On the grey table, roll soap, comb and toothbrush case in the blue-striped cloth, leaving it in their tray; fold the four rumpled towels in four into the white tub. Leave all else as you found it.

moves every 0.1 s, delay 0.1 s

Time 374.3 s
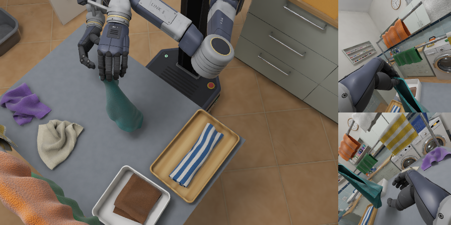C568 R433733395556514418418500443041t515519624i521574625m504574625r487574621l472577609e438756523 L455678348483581444500557582000t515459625i522448626m503449626r488453621l472451610e528672360

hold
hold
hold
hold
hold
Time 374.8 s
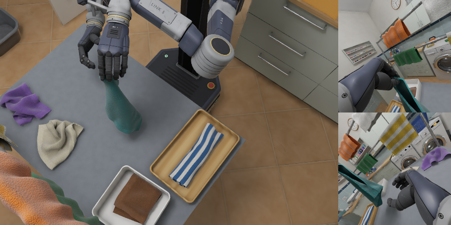C568 R433733395556514418418500443041t515519624i521574625m504574625r487574621l472577609e438756523 L455678348483581444500557582000t515459625i522448626m503449626r488453621l472451610e528672360

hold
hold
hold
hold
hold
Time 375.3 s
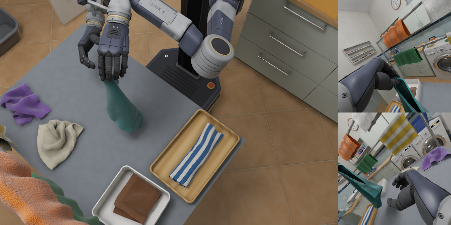C568 R433733395556514418418500443041t515519624i521574625m504574625r487574621l472577609e438756523 L455678348483581444500557582000t515459625i522448626m503449626r488453621l472451610e528672360

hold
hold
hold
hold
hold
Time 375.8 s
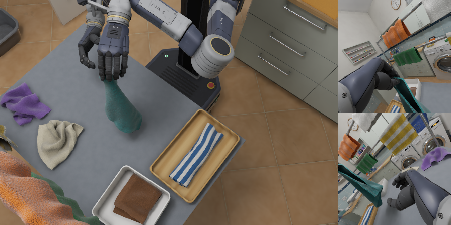C568 R433733395556514418418500443041t515519624i521574625m504574625r487574621l472577609e438756523 L455678348483581444500557582000t515459625i522448626m503449626r488453621l472451610e528672360

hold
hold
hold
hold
R507497496500503501500
R513495490501507501500e532520475
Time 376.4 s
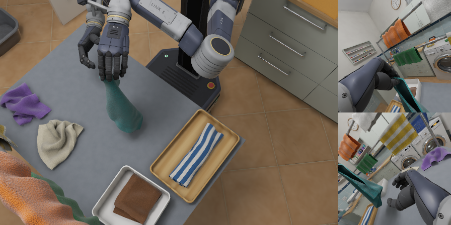C568 R433733395556514418418500443041t515519624i521574625m504574625r487574621l472577609e438756523 L455678348483581444500557582000t515459625i522448626m503449626r488453621l472451610e528672360

R515493487502509501500e534519471
R516492487502508501500e529514472
R514493489501508501500e523510475
R512494491501507501500e517507480
R507496496
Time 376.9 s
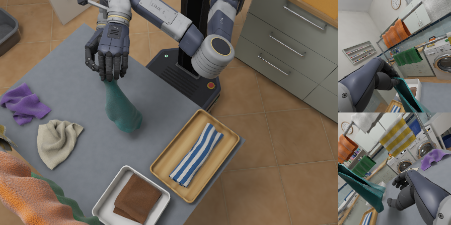C568 R440730388544517412410500456041t515519624i521574625m504574625r487574621l472577609e454765509 L455679348483581444500557582000t515459625i522448626m503449626r488453621l472451610e528672360

R503498499500501500500
hold
hold
hold
hold
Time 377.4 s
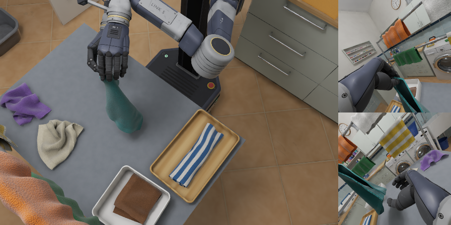C568 R441729386540518410409500459041t515519624i521574625m504574625r487574621l472577609e456766506 L455678348483581444500557582000t515459625i522448626m503449626r488453621l472451610e528672360

R500500501
R500501501
hold
hold
hold
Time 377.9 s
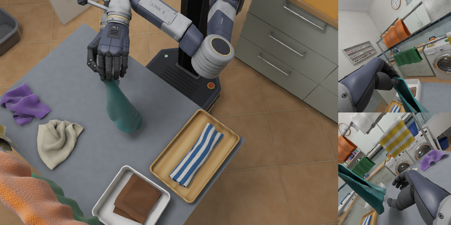C568 R441729386541518410409500459041t515519624i521574625m504574625r487574621l472577609e456766507 L455678348483581444500557582000t515459625i522448626m503449626r488453621l472451610e528672360

hold
hold
hold
hold
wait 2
R499496494500499500500t500493500i500507500m500508500r500508500l501505500
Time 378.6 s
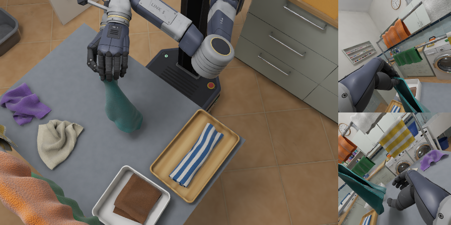C568 R441729386541518410409500459041t515519624i521574625m504574625r487574621l472577609e456766507 L455678348483581444500557582000t515459625i522448626m503449626r488453621l472451610e528672360

R498493486500498500500
R499495481500497500500t500494500l500505500e569500444
R499494478500496500500l500503500e567490437
R499491476500495500500e547483439
R496488476500496501500l500501500e528481445
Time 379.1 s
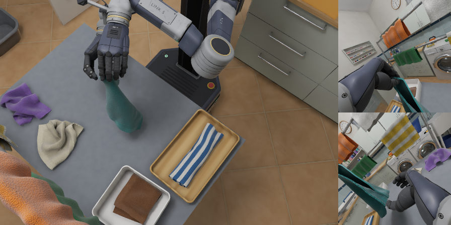C568 R441727378545518412411501454055t515512624i521581625m504582625r487582621l473583609e480765486 L455679348483581444500557582000t515459625i522448626m503449626r488453621l472451610e528672360

R497490479500497501500e518482457
R499493482500498501500e516482466
R501496485e517482473
R503498487500500500500e517483479
R504499487e514485484
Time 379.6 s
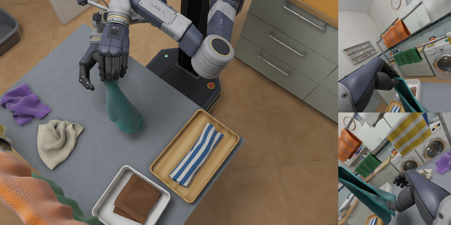C568 R440723367549518415414500450055t515512624i521581625m504582625r487582621l473584609e491755463 L455679348483581444500557582000t515459625i522448626m503449626r488453621l472451610e528672360

R503501487e511487487
R503501488e508489489
R503502489e507490491
R502505491e506492493
R501508494e504495496
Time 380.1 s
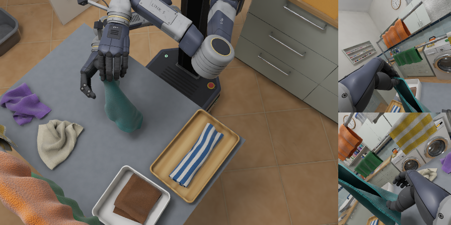C568 R442723359550518415414500450055t515512624i521581625m504582625r487582621l473584609e497748457 L455678348483581444500557582000t515459625i522448626m503449626r488453621l472451610e528672360

R501510496e502498499
R500511498
R500511499
R499511499
R499508499
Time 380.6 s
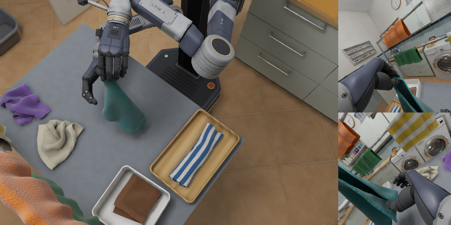C568 R442729356549518415414500450055t515512624i521581625m504582625r487582621l473584609e498748457 L455678348483581444500557582000t515459625i522448626m503449626r488453621l472451610e528672360

hold
R500500502
hold
hold
R500499501
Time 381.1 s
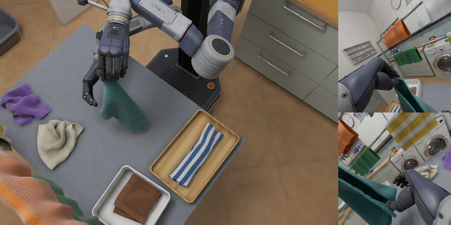C568 R442731356549518415414500450055t515512624i521581625m504582625r487582621l473584609e498749458 L455678348483581444500557582000t515459625i522448626m503449626r488453621l472451610e528672360

hold
R500498501
R500498501
hold
hold
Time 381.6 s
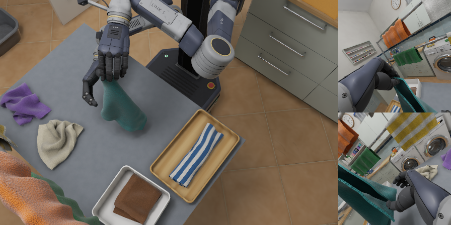C568 R442731356549518415414500450055t515512624i521581625m504582625r487582621l473584609e498749458 L455678348483581444500557582000t515459625i522448626m503449626r488453621l472451610e528672360

hold
hold
hold
hold
hold
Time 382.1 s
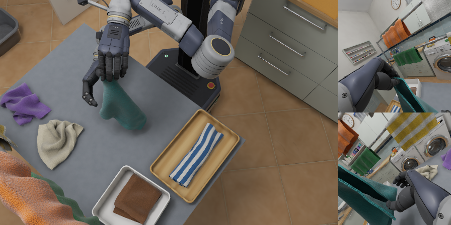C568 R442731356549518415414500450055t515512624i521581625m504582625r487582621l473584609e498749458 L455678348483581444500557582000t515459625i522448626m503449626r488453621l472451610e528672360

R500501505
R500502510
R501502512
R501502512
R501502512
R500502511
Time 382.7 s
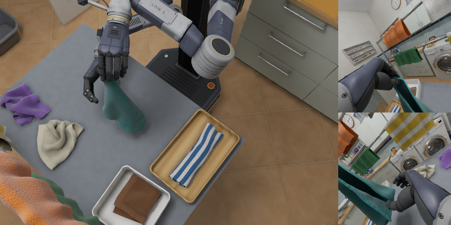C568 R442732360549518415413500450055t515512624i521581625m504582625r487582621l473584609e498751461 L455678348483581444500557582000t515459625i522448626m503449626r488453621l472451610e528672360

R500502511
R500502510
R501501507
hold
hold
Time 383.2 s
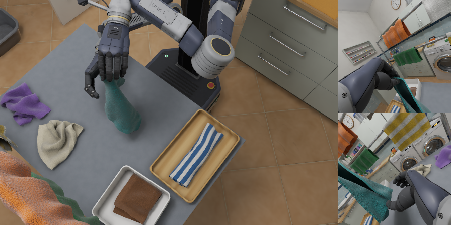C568 R442733365549518415413500450055t515512624i521581625m504582625r487582621l473584609e498753466 L455678348483581444500557582000t515459625i522448626m503449626r488453621l472451610e528672360

hold
hold
hold
R501500502
R501501502
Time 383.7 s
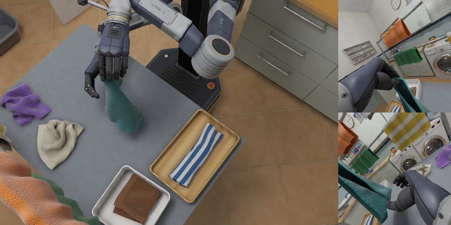C568 R442733365549518415414500450055t515512624i521581625m504582625r487582621l473584609e498753466 L455678348483581444500557582000t515459625i522448626m503449626r488453621l472451610e528672360

R500500501
hold
hold
hold
hold
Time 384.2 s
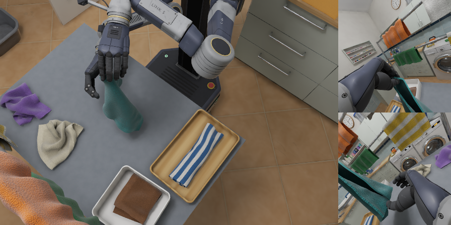C568 R442733365549518415414500450055t515512624i521581625m504582625r487582621l473584609e498753466 L455678348483581444500557582000t515459625i522448626m503449626r488453621l472451610e528672360

hold
hold
hold
hold
hold
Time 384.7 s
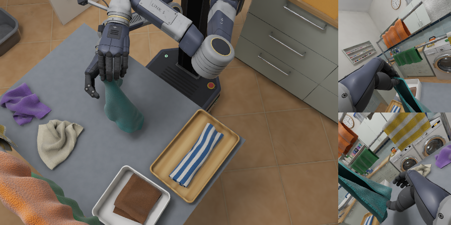C568 R442733365549518415414500450055t515512624i521581625m504582625r487582621l473584609e498753466 L455678348483581444500557582000t515459625i522448626m503449626r488453621l472451610e528672360

hold
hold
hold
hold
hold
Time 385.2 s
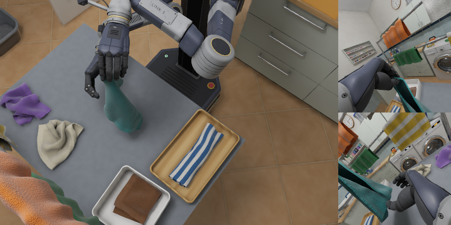C568 R442733365549518415414500450055t515512624i521581625m504582625r487582621l473584609e498753466 L455678348483581444500557582000t515459625i522448626m503449626r488453621l472451610e528672360

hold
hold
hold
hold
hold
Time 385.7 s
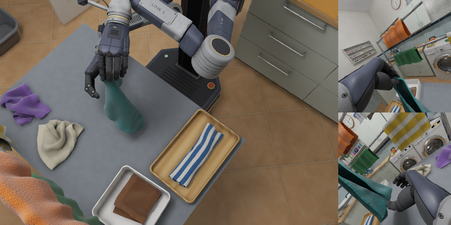C568 R442733365549518415414500450055t515512624i521581625m504582625r487582621l473584609e498753466 L455678348483581444500557582000t515459625i522448626m503449626r488453621l472451610e528672360

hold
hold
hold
R499490501497499498500
R498480501494498497500
R498475501493498497500
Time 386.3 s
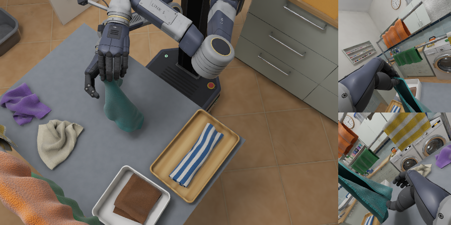C568 R442732365550516415414500449055t515512624i521581625m504582625r487582621l473584609e498753465 L455678348483581444500557582000t515459625i522448626m503449626r488453621l472451610e528672360

R498475501494498496500
R498474500495499496500
R498476500496499498500
R500477499
R500478499e507481480
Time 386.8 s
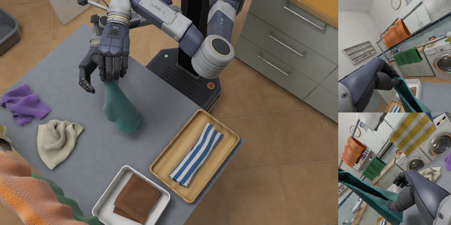C568 R441718364553505416415500447055t515512624i521581625m504582625r487582621l473584609e497749458 L455678348483581444500557582000t515459625i522448626m503449626r488453621l472451610e528672360

R501480497e515469474
R501483495e517464474
R502490491e513469480
R502496489e509477486
R502499489e506482490
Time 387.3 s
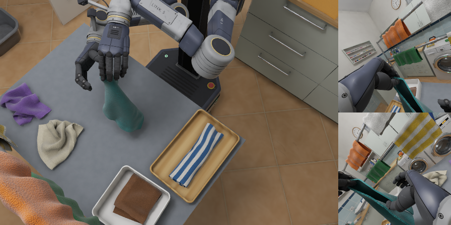C568 R441709361554504416416500446055t515512624i521581625m504582625r487582621l473584609e504734446 L455678348483581444500557582000t515459625i522448626m503449626r488453621l472451610e528672360

R503499489e506483491
R503500489e506480491
R503500488e505478490
R504499489e504485494
R503500491500501500500
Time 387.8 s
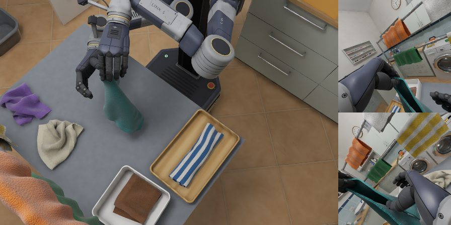C568 R443709354554504416416500446055t515512624i521581625m504582625r487582621l473584609e507724441 L455678348483581444500557582000t515459625i522448626m503449626r488453621l472451610e528672360

R502500495
hold
hold
hold
R500499502
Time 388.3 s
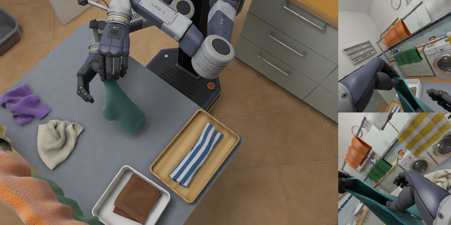C568 R444709351553504415415500447055t515512624i521581625m504582625r487582621l473584609e508722441 L455678348483581444500557582000t515459625i522448626m503449626r488453621l472451610e528672360

hold
hold
hold
hold
R499505502e499500499 L501499504e502493502
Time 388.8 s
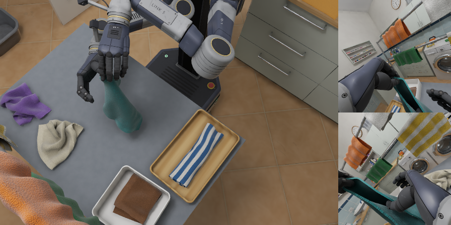C568 R444709351553504415415500447055t515512624i521581625m504582625r487582621l473584609e508722441 L455678348483581444500557582000t515459625i522448626m503449626r488453621l472451610e528672360

R498512502e499500499 L501499507e503489503
R499514502500499500500 L501499507e502490503
R499514502 L501499506e501493502
R499514502e495512504 L501499505e501496501
R500514502501500501500e495515506 Le500497501
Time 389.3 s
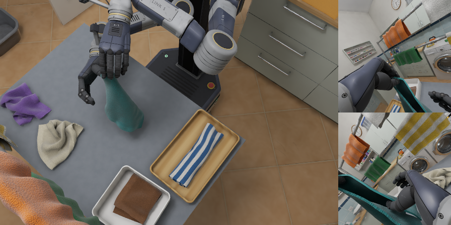C568 R443715351554504416416500446055t515512624i521581625m504582625r487582621l473584609e508724442 L456678350483581444500557582000t515459625i522448626m503449626r488453621l472451610e529667361

R501514502502499501500e493519507 L501499503
R501514501e491522509 L501499503
R500514501501499500500e491520509
R500511502e493514507 L500499503
R500506502500500501500e496508504
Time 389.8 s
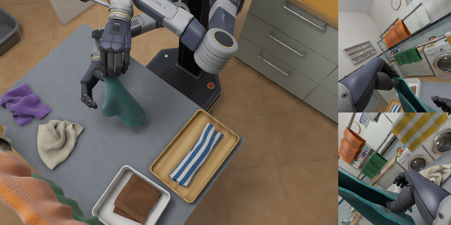C568 R443723351555507417416500445055t515512624i521581625m504582625r487582621l473584609e504734446 L456678351483581444500557582000t515459625i522448626m503449626r488453621l472451610e529666361

hold
R500500501500500500500
hold
hold
hold
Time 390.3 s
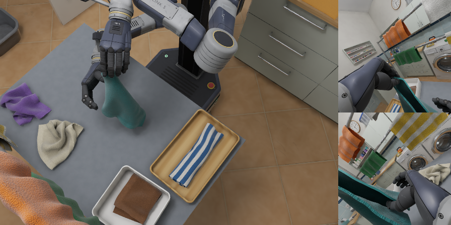C568 R443725351555507417416500445055t515512624i521581625m504582625r487582621l473584609e503736447 L456678351483581444500557582000t515459625i522448626m503449626r488453621l472451610e529666361

hold
L499500501
hold
hold
hold
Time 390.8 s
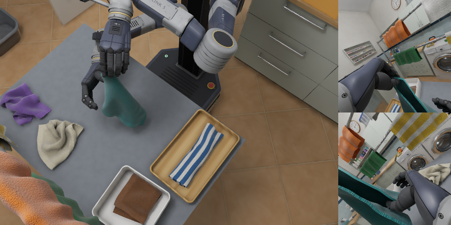C568 R443725351555507417416500445055t515512624i521581625m504582625r487582621l473584609e503736447 L456679351483581444500557582000t515459625i522448626m503449626r488453621l472451610e529667361

L500499502
hold
hold
hold
hold
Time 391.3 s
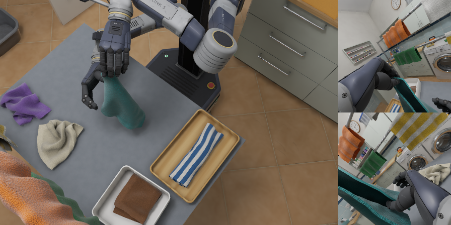C568 R443725351555507417416500445055t515512624i521581625m504582625r487582621l473584609e503736447 L456679351483581444500557582000t515459625i522448626m503449626r488453621l472451610e529667361

hold
hold
hold
hold
hold
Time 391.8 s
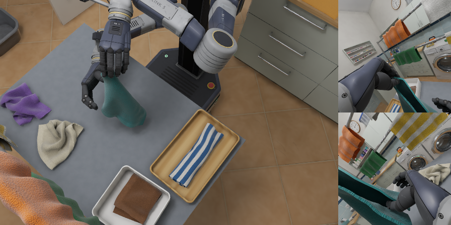C568 R443725351555507417416500445055t515512624i521581625m504582625r487582621l473584609e503736447 L456679351483581444500557582000t515459625i522448626m503449626r488453621l472451610e529667361

hold
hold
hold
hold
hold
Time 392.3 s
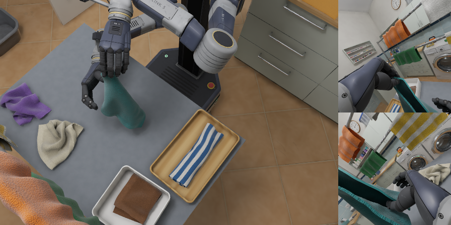C568 R443725351555507417416500445055t515512624i521581625m504582625r487582621l473584609e503736447 L456679351483581444500557582000t515459625i522448626m503449626r488453621l472451610e529667361

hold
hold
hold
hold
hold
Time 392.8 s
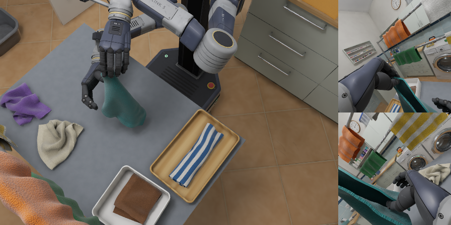C568 R443725351555507417416500445055t515512624i521581625m504582625r487582621l473584609e503736447 L456679351483581444500557582000t515459625i522448626m503449626r488453621l472451610e529667361

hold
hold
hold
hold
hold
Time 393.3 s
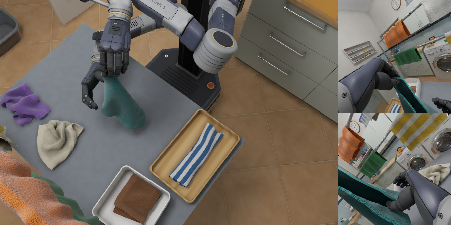C568 R443725351555507417416500445055t515512624i521581625m504582625r487582621l473584609e503736447 L456679351483581444500557582000t515459625i522448626m503449626r488453621l472451610e529667361

R498502503500501500500e501497498
R496506503501502501500e501495497
R495508503e499500499
R495508504501501501500e496507503
R495508504501502501500e496508504
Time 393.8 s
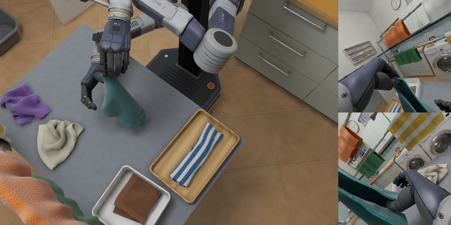C568 R441728352553509416415500447055t515512624i521581625m504582625r487582621l473584609e504735447 L456679351483581444500557582000t515459625i522448626m503449626r488453621l472451610e529667361

R496507504501502500500
R496508504501502500500
R496507504501502501500
R498504502
hold
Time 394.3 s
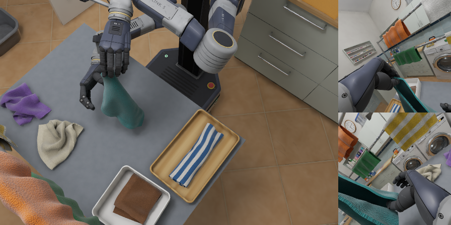C568 R439732353550511414414500450055t515512624i521581625m504582625r487582621l473584609e503738449 L456679351483581444500557582000t515459625i522448626m503449626r488453621l472451610e529667361

hold
R500499502
hold
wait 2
R502499502t500504500i500496500m500496500r500496500l500495500
R503499503t500505500i500495500m500495500r500495500
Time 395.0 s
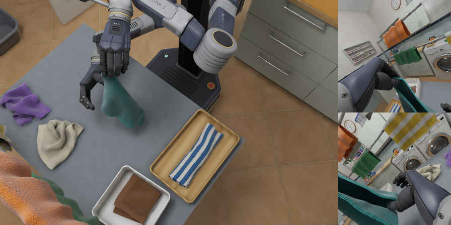C568 R439732353550511414414500450055t515512624i521581625m504582625r487582621l473584609e503738449 L456679351483581444500557582000t515459625i522448626m503449626r488453621l472451610e529667361

R504499503t500505500i500495500m500495500r500495500l500495500
R504500503t500504500i500495500m500495500r500495500l500495500
R504500503t500504500i500495500m500495500r500495500l500495500
R503499504t500504500i500495500m500495500r500495500l500495500
R503499504t500504500i500496500m500495500r500495500l500495500
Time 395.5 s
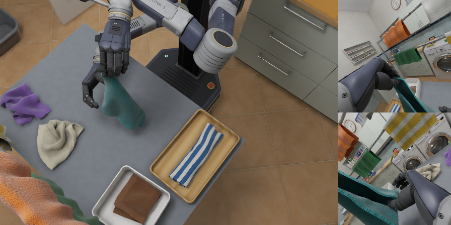C568 R441732354550511414414500450041t515518625i521574625m504574625r487575622l473575609e504738451 L456679351483581444500557582000t515459625i522448626m503449626r488453621l472451610e529667361

R504500503t500504500i500495500m500495500r500495500l500495500
R504500503t500505500i500496500m500495500r500495500l500495500
R504499503t500505500i500496500m500495500r500495500l500495500
R504499504t500505500i500495500m500495500r500495500l500495500
R503499504t500505500m500495500r500495500l500495500
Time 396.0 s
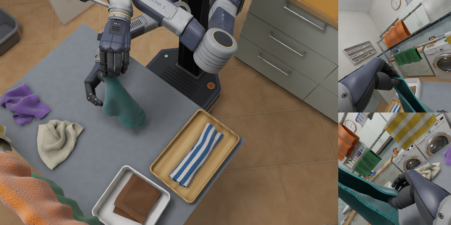C568 R443732355550511414414500450027t515525625i521567625m504567625r487567622l472568609e506739453 L456679351483581444500557582000t515459625i522448626m503449626r488453621l472451610e529667361

Rt500505500i500495500m500495500r500495500l500495500
Rt500505500i500495500m500495500r500495500l500495500
Rt500505500i500495500m500495500r500495500l500495500
Rt500505500i500495500m500495500r500495500l500495500
R501499501t500505500i500495500m500495500r500495500l500495500
